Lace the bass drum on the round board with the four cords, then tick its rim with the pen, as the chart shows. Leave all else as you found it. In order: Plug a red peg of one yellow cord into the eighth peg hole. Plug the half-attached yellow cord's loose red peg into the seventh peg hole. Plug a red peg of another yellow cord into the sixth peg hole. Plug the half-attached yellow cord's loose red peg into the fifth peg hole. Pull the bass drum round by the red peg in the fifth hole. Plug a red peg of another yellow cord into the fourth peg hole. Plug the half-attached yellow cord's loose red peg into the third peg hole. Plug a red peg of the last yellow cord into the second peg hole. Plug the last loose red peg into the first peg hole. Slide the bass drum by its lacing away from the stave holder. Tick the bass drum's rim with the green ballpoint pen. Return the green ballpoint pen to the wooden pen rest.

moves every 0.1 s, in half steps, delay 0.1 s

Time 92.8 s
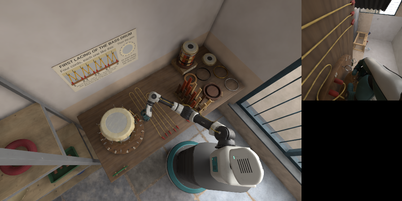C568 R490829346424553463544500410012t517528607i517566608m506543574r490540566l479539559e581795344

R516472502500488500500
hold
hold
hold
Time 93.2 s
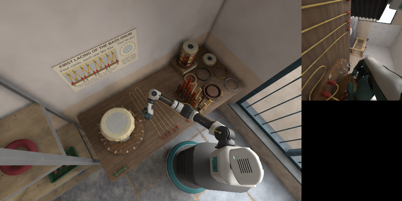C568 R491826346426553459549500413012t517528606i517566608m506543574r490540566l479539560e581793345

R506496498499502494500t500499500i500501500
R507496497498506486500
R512496497499512477500
R514496498498514470500
R517496499496516467500
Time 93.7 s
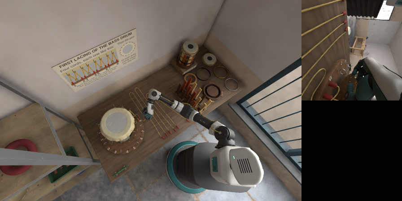C568 R493827346430561462543494410013t517527606i517567608m506543574r490540566l479539560e582794346

R517496499496516467500
R516498497498516466500
R516496497498516466500
R517494495498516466500
